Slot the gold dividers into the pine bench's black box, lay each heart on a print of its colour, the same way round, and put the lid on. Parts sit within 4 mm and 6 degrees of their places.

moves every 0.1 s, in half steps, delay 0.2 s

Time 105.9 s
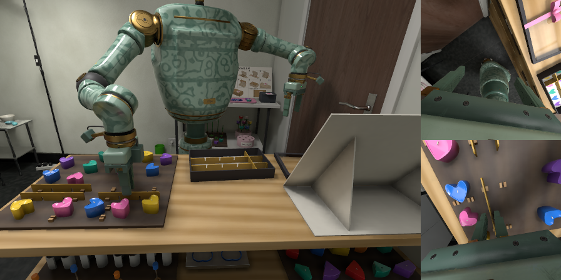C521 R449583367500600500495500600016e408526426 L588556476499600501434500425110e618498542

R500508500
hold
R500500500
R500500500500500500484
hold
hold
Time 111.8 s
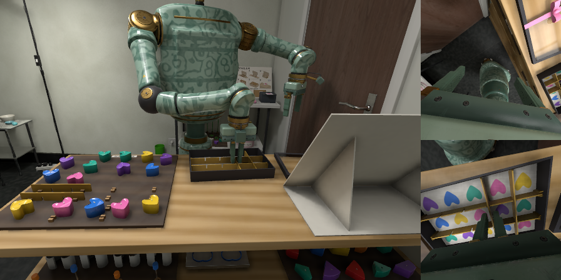C521 R524584417500600499599500512013e453535431 L588556476499600501434500425110e618498542

R428472471501476502500e438492480
R404488461501468502500e418498488
R391496454501462502503e403498494
R386500453500460500500e399494500
R384502452500460500500e401492506
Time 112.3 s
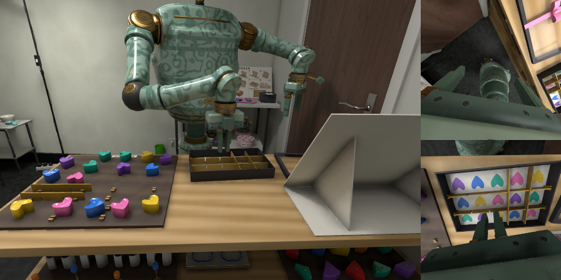C521 R509573411500600499596500530013e440532425 L588556476499600501434500425110e618498542

R386502453501460502500e407488510
R386502453501460502500e413484514
R388500453500460500500e418480516
R388500453498460501500e421478519
R386500453499460503500e428476520
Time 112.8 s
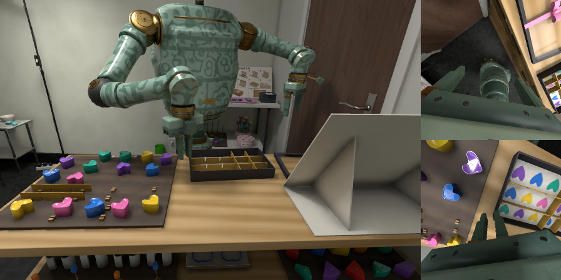C521 R476573397501600500576499565016e409528428 L588556476499600501434500425110e618498542

R388500453499460503500e435474522
R388500453500460500500e442474521
R388500453500460500500e447474519
R386500453498460501500e455476518
R385500451498460501500
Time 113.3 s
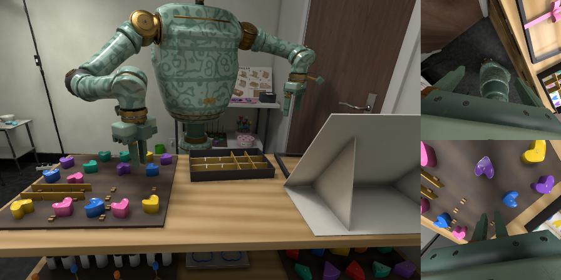C521 R449573385501600500550499587016e394523433 L588556476499600501434500425110e618498542

R385502451499460503500
R388506453499460503500
R394512457498462501500
R407516462498466501500
R430514472498474501500
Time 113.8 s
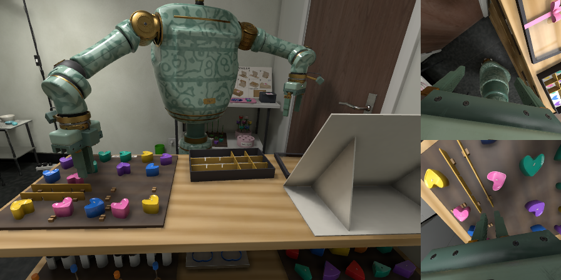C521 R418574372500600501516499599016e385517436 L588556476499600501434500425110e618498542

R460508482498484501500
R482504492499492503500
R495502498
hold
R501500502500500500500
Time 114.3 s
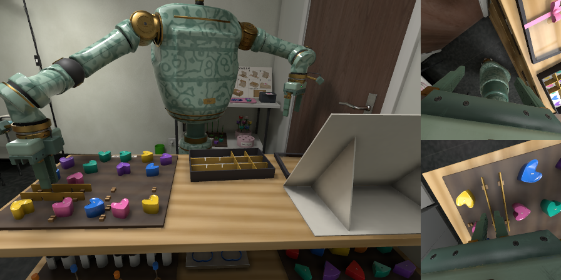C521 R402577365500600500495500600016e385516436 L588556476499600501434500425110e618498542

R501502502
R500514500
R500526500e515520500
R500532500500502500500
R500532500
R500524500
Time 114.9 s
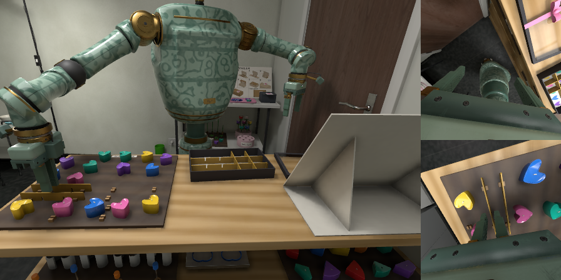C521 R402581365500600500495500600016e388519436 L588556476499600501434500425110e618498542

R500516500
hold
R500502500
R500500500500500500484
hold
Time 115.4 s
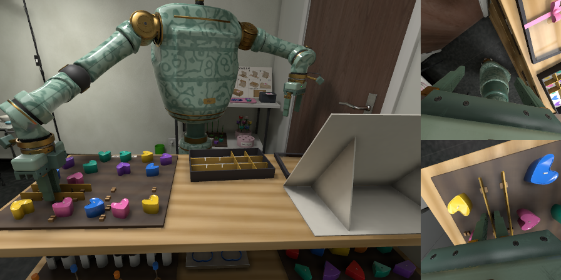C521 R402585365500600500496500600016e389520436 L588556476499600501434500425110e618498542

hold
hold
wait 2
R498484501
R501466502
R509448505500502500500
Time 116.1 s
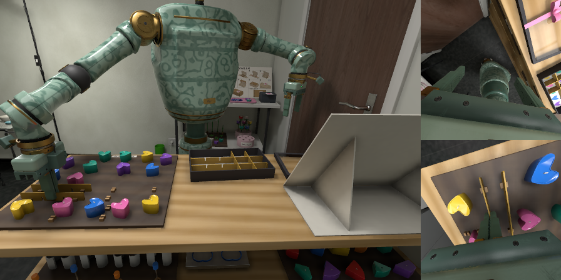C521 R402585365500600500496500600001e389521436 L588556476499600501434500425110e618498542

R520442511500508500500
R543456521500518500500
R572478534502528499500
R595494543502536499500
R609500551502542499500
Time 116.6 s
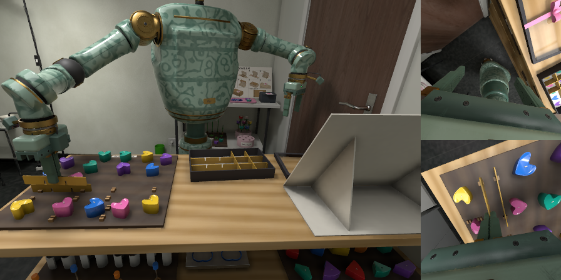C521 R409574368500600500505500600001e384516437 L588556476499600501434500425110e618498542

R614500553502544499500e520522496
R614500553501546497500e529526491
R614500553501546497500e536526488
R616498552500544500500e545528482
R614498553500544500500e555528480
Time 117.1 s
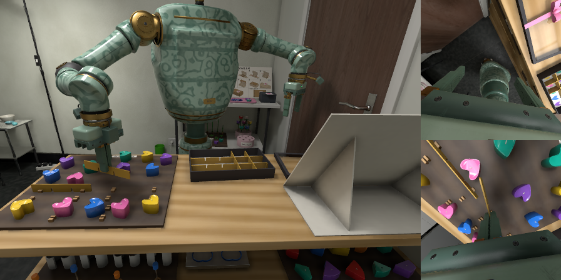C521 R434573380500600500539500592001e388519436 L588556476499600501434500425110e618498542

R612500552502544499500e558528479
R614500553501544497500e566526477
R614500553501544497500e573526479
R612498552502546499500e581522480
R612498554502546499500e588520482
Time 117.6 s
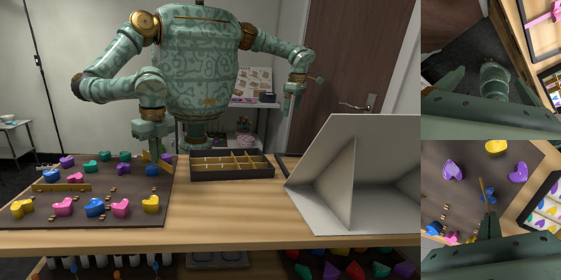C521 R468573396500600500575500566001e407528429 L588556476499600501434500425110e618498542

R612500552500544500500e590518487
R609504551499544498500e592516493
R604510549499542498500e589516501
R593514544501538497500e583514507
R568510531502528499500e562510509
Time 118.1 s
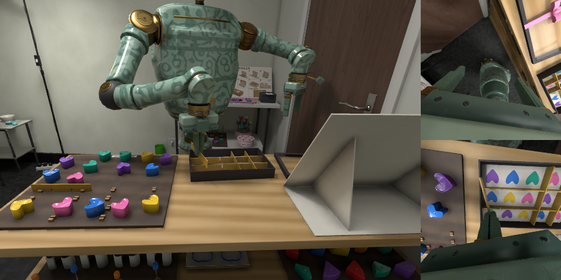C521 R498574409500600500595500530001e431533426 L588556476499600501434500425110e618498542

R541506520500518500500
R519504510499508498500
hold
hold
hold
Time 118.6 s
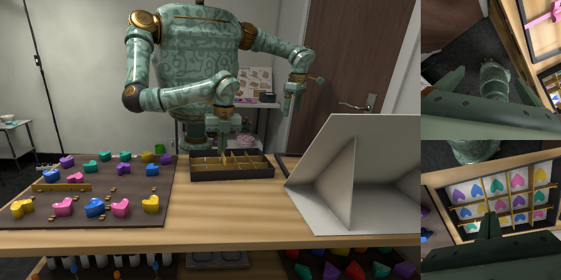C521 R511577416500600500599500512001e441534428 L588556476499600501434500425110e618498542

R498508501
R497518499
R498524501
R500524500
R500524500
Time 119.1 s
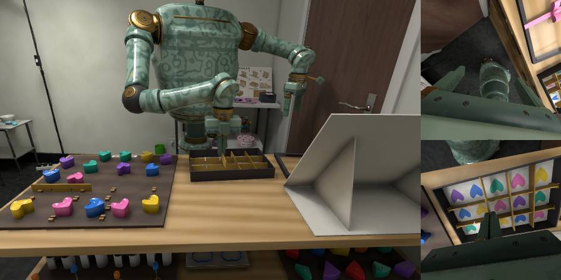C521 R511579415500600500599500512001e441536429 L588556476499600501434500425110e618498542

R500526500
R498526501
R498528501
R498526501
R498520501
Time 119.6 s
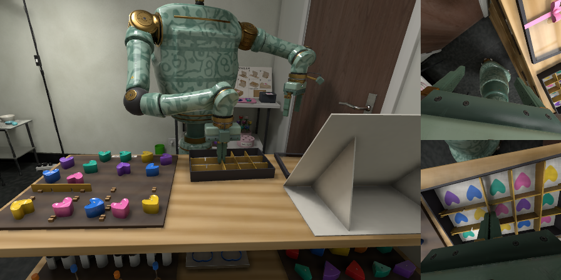C521 R511586415500600500599500512001e441538432 L588556476499600501434500425110e618498542

R498518501
hold
hold
R498510501
R498502501500502500512
hold
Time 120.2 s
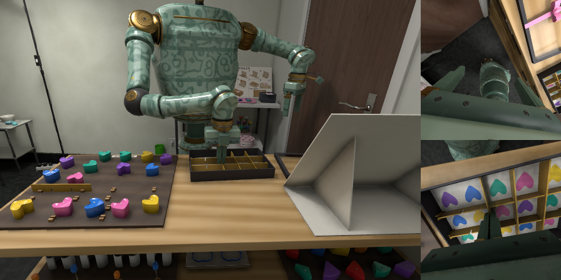C521 R511587415501600500599499512001e441538432 L588556476499600500434500425110e618498542

R498500501500500500500
hold
hold
R500500500
hold
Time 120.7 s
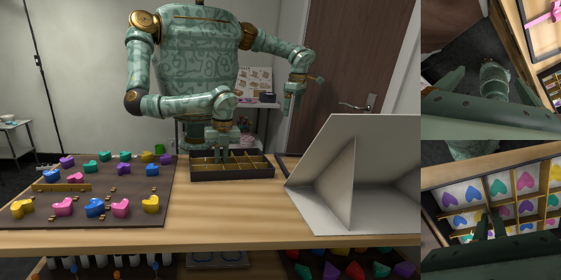C521 R511587415500600500599500512013e441538432 L588556476499600501434500425110e618498542

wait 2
R500484500
R498466501
R490444497500496500500
R480434493500492500500
R454448482501482502500e461480477
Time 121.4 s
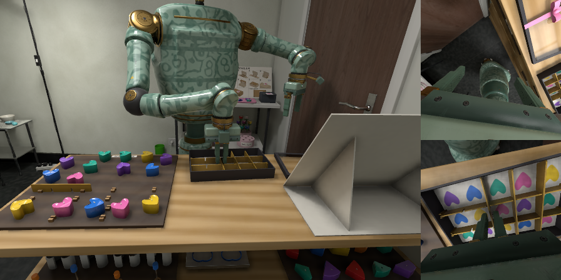C521 R511584415500600500599500512013e440537431 L588556476499600501434500425110e618498542

R425472474501472502500e435488489
R402488466500464500500e413490498
R389496461500458500503e402488507
R386500458501456502500e402488514
R383500457501456502500e404484519
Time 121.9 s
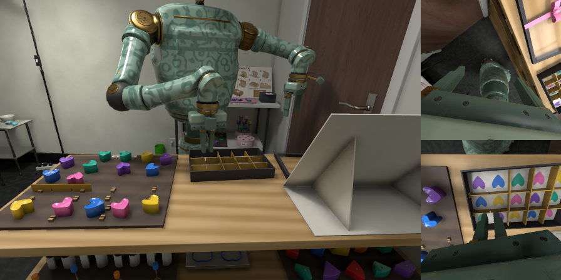C521 R496573410501600499595500531013e426532427 L588556476499600501434500425110e618498542

R384502458500456500500
R387500460500454500500
R387500460499454503500
R384500458499456503500e428470529
R384500458498456501500e435470531
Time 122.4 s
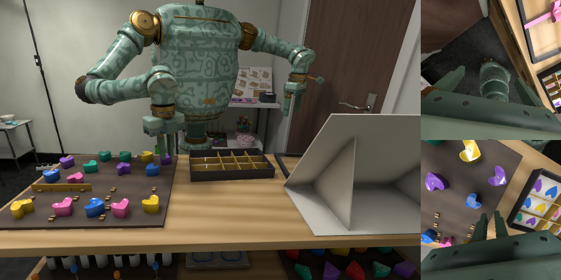C521 R465573399501600500574499567016e401527432 L588556476499600501434500425110e618498542

R386500458500456500500e440468528
R384500458500454500500e448466525
R387500460498454501500e456470524
R384502458498454501500e466474522
R387506460499456503500e476482516
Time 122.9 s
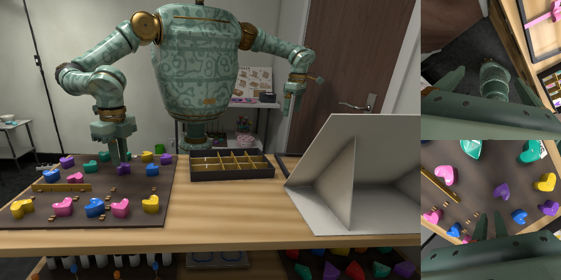C521 R431573386501600501537499593016e381517441 L588556476499600501434500425110e618498542

R394512463499458503500
R405516467499462503500
R429514475498472501500
R457510485500484500500
R481506495501492502500
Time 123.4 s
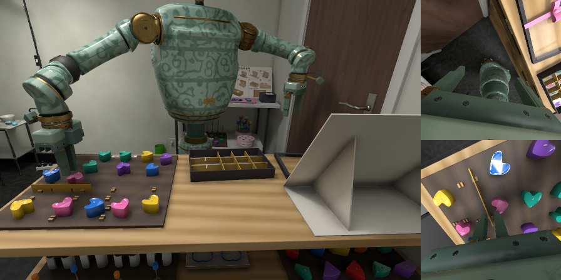C521 R405575377500600500503500600016e378514443 L588556476499600501434500425110e618498542

R495502498
hold
hold
R503514501
R503528501
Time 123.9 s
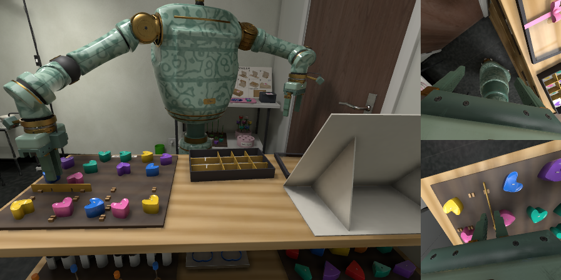C521 R399577375500600501495499600016e378514443 L588556476499600501434500425110e618498542

R503534501
R500530500
R500524500
R500518500
hold
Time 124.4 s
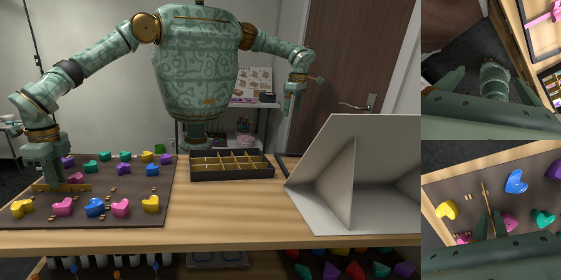C521 R400583375500600501496499600016e380518443 L588556476499600501434500425110e618498542

hold
hold
R499500503498502501484
hold
hold
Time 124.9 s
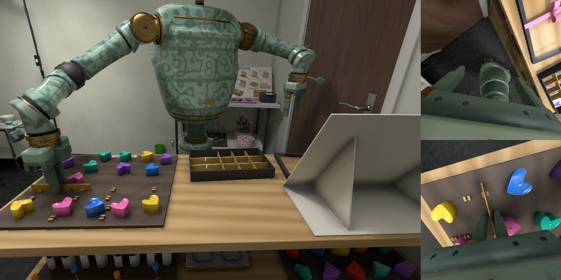C521 R400585375500600500496500600008e381519444 L588556476499600501434500425110e618498542

R500498500
hold
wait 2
R500484500
R503466501e492488501
R509448505500504500500
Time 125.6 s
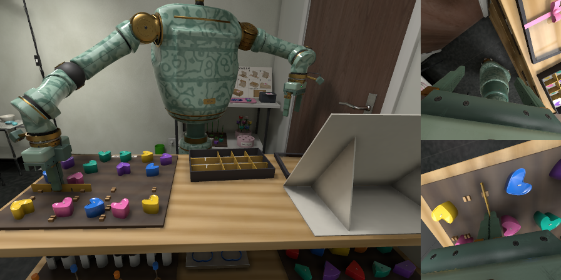C521 R400585375500600500496500600001e381519444 L588556476499600501434500425110e618498542

R521442509501508497500
R545458521502520499500
R571480532502532499500
R596492541500542500500
R607498545500546500500e516516491
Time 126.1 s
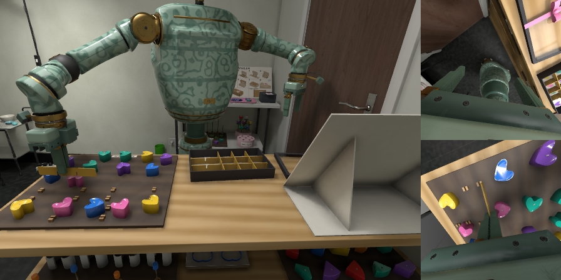C521 R407574378500600500507500600001e377513443 L588556476499600501434500425110e618498542

R615500549501550497500e527528487
R615500549501550497500e536530481
R616500548502550499500e542532476
R616498548502550499500e552536473
R615498549501550497500e559538474
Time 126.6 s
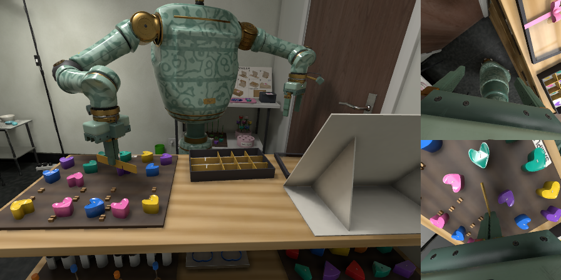C521 R439573391500600500553500585001e385519439 L588556476499600501434500425110e618498542

R615498549499550498500e567536473
R615500549500550500500e575534472
R613500549502550499500e581530471
R612502547501550497500e585528476
R611504546501550497500e591526480
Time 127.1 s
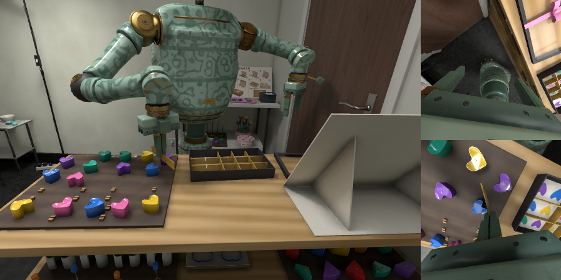C521 R466573403500600500582501557001e399527433 L588556476499600501434500425110e618498542

R607508545500548500500e592526487
R595512543500544500500e587522495
R568510531501530497500
R542508520501520497500
R518504508
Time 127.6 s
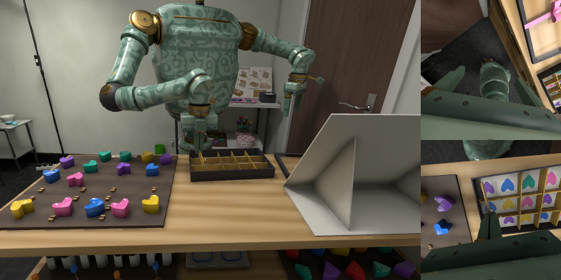C521 R494576415499600500598501518001e423534428 L588556476499600501434500425110e618498542

hold
hold
hold
hold
R498508501
R498518501
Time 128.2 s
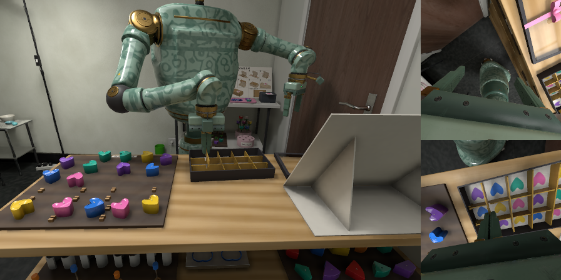C521 R498576416500600500599500512001e428535429 L588556476499600501434500425110e618498542

R498522501
R500524500
R500526500
R500526500
R500526500
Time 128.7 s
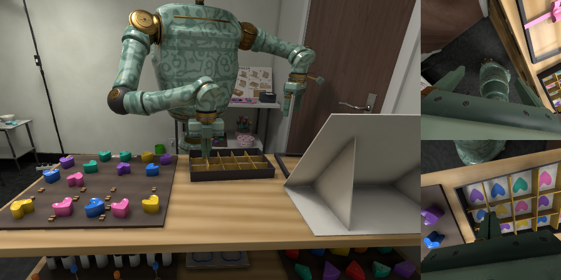C521 R498582416500600500599500512001e428537431 L588556476499600501434500425110e618498542

R499528503
R498524501
R498520501500502500500
hold
R498516501
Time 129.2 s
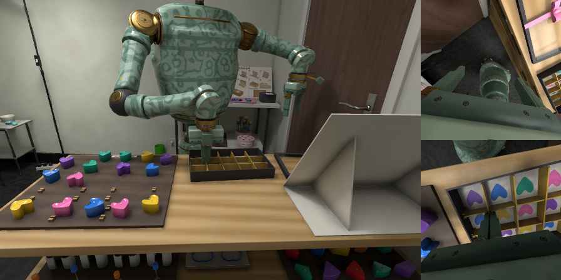C521 R498587416501600500599499512001e428539434 L588556476499600500434500425110e618498542

hold
hold
R498508501
R498502501500500500512e500506506
R498500501
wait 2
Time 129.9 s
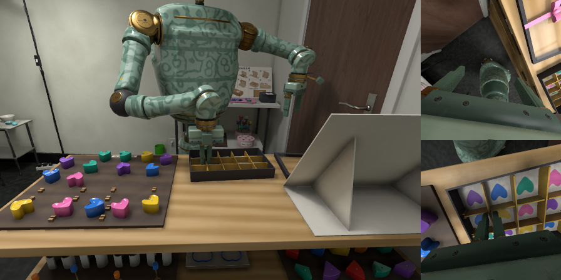C521 R498587416500600500599500512013e428540434 L588556476499600501434500425110e618498542

hold
hold
R500484500
R497466499
R493444494500496500500
R487434484501490502500
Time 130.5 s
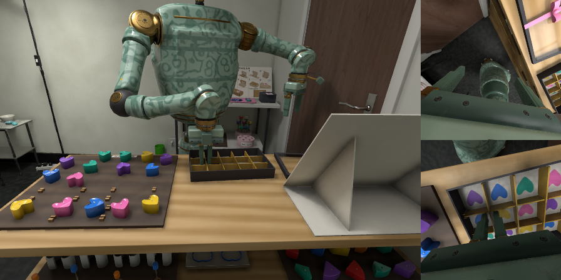C521 R498586416501600500599499512013e428539434 L588556476499600501434500425110e618498542

R472448462501478502500
R454472441500464500500e471480486
R440488421500454500500e462488498
R431498409500448500537e462488498
R427500404498444501500e468488496
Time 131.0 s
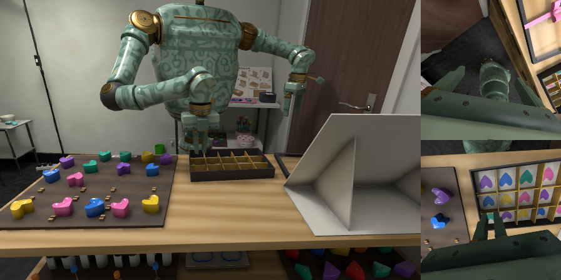C521 R490573406501600500595499532013e421532427 L588556476499600501434500425110e618498542

R428500406498444501500e474488495
R430500407498444501500e484486493
R429500406498444501500e492484490
R427502404498444501500
R429506406498444501500
